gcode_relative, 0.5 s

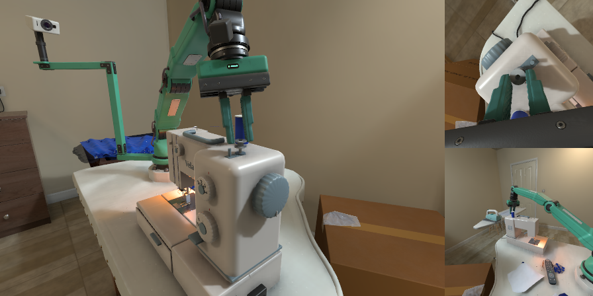R 576 328 1070, 25 14 -96, 18 -98 -10, 19. Camera 930 329 1148, -96 -8 -27, -8 100 0

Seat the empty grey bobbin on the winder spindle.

G91 G1 X0.1 Y0.0 Z-8.6 A0.0 B0.0 C0.0 S14.1
